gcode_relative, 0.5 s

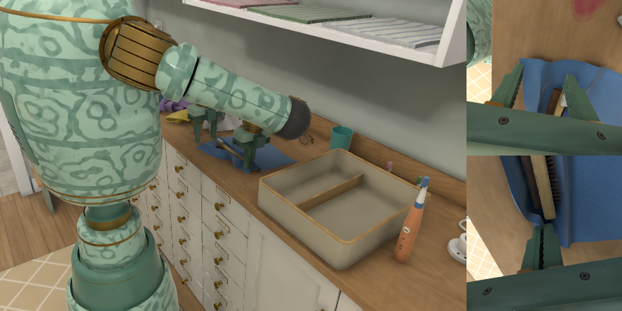R 416 -104 22, -8 1 -100, 100 -1 -8, 2. L 389 105 37, 0 -1 -100, 100 0 0, 53. Base. Camera -200 -851 600, 52 70 -49, 81 -58 3

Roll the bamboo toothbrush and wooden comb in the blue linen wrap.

T1 G91 G1 X0.0 Y0.0 Z0.0 A0.0 B0.0 C0.0 S1.4
T2 G91 G1 X-2.1 Y-1.5 Z-19.8
